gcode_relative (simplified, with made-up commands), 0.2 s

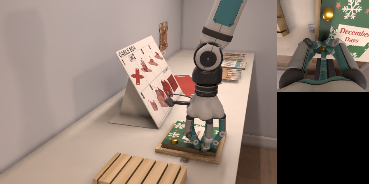R 555 42 842, 0 0 -100, -80 -60 0, 17, tips 0 -16 145, 14 -7 145, 13 11 146, -7 15 145, -15 -6 146. Camera 519 776 1244, 28 -90 -32, -96 -29 -2

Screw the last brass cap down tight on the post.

G91 G1 X0.3 Y0.2 Z0.0 A0.0 B0.0 C-14.1 S2.0
M100 (thumb) 0.0 -4.5 2.9
M100 (index) 6.8 -5.4 3.9
M100 (middle) 8.6 4.4 4.1
M100 (ring) -1.9 7.3 3.7
M100 (little) -8.0 0.7 4.1
